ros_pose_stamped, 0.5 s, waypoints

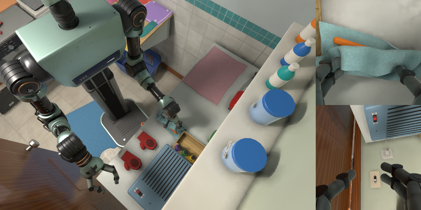R 511 -261 1211, 77 0 -64, 0 100 0, 45, tips 0 -32 145, 12 31 146, -12 30 146. L 420 197 897, 3 6 -100, -96 -28 -4, 95, tips 0 57 145, 12 -56 146, -12 -53 146. Base. Camera 617 -85 2033, -28 24 -93, 65 76 0
right_pose: {position: {x: 0.5106, y: -0.2609, z: 1.2112}, orientation: {x: 0.000, y: 0.907, z: 0.000, w: 0.422}}
right_gripper: {position: 0.0453}
right_thumb: {thumb_x: 0.0000, thumb_y: -0.0320, thumb_z: 0.1452}
right_index: {index_x: 0.0115, index_y: 0.0306, index_z: 0.1465}
right_middle: {middle_x: -0.0115, middle_y: 0.0301, middle_z: 0.1464}
left_pose: {position: {x: 0.4198, y: 0.1972, z: 0.8972}, orientation: {x: -0.801, y: 0.598, z: 0.005, w: 0.031}}
left_gripper: {position: 0.0951}
left_thumb: {thumb_x: 0.0000, thumb_y: 0.0574, thumb_z: 0.1447}
left_index: {index_x: 0.0115, index_y: -0.0561, index_z: 0.1461}
left_middle: {middle_x: -0.0115, middle_y: -0.0534, middle_z: 0.1465}
base: {forward: 0.0000, left: 0.0000, turn_left: 0.000}

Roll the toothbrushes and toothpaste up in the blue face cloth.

right_pose: {position: {x: 0.5110, y: -0.2602, z: 1.2112}, orientation: {x: 0.000, y: 0.907, z: 0.000, w: 0.422}}
right_gripper: {position: 0.0461}
right_thumb: {thumb_x: 0.0000, thumb_y: -0.0321, thumb_z: 0.1452}
right_index: {index_x: 0.0115, index_y: 0.0310, index_z: 0.1468}
right_middle: {middle_x: -0.0115, middle_y: 0.0311, middle_z: 0.1461}
left_pose: {position: {x: 0.4205, y: 0.1923, z: 0.8959}, orientation: {x: -0.801, y: 0.597, z: 0.005, w: 0.034}}
left_gripper: {position: 0.0649}
left_thumb: {thumb_x: 0.0000, thumb_y: 0.0403, thumb_z: 0.1456}
left_index: {index_x: 0.0115, index_y: -0.0443, index_z: 0.1469}
left_middle: {middle_x: -0.0115, middle_y: -0.0418, middle_z: 0.1467}
base: {forward: -0.0003, left: -0.0004, turn_left: -0.001}
